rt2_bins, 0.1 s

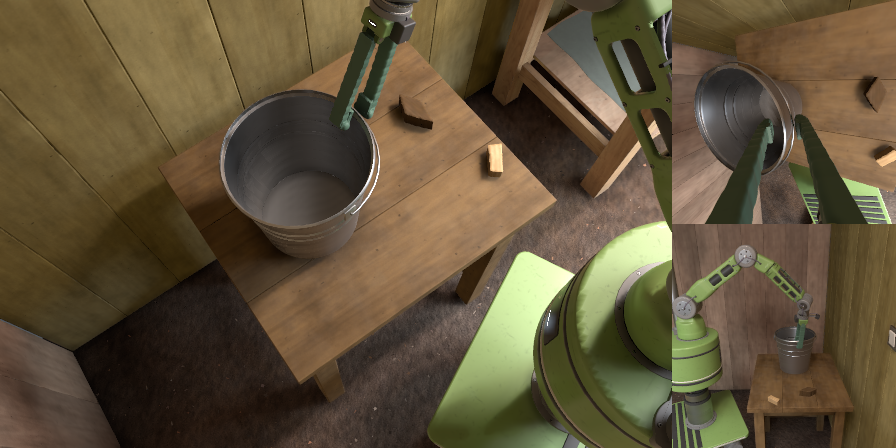R 685 -137 1002, 12 39 -91, -26 -87 -41, 45. Camera 336 409 1997, 24 -31 -92, -86 -51 -5

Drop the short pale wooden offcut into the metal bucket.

0 128 125 132 128 128 128 173
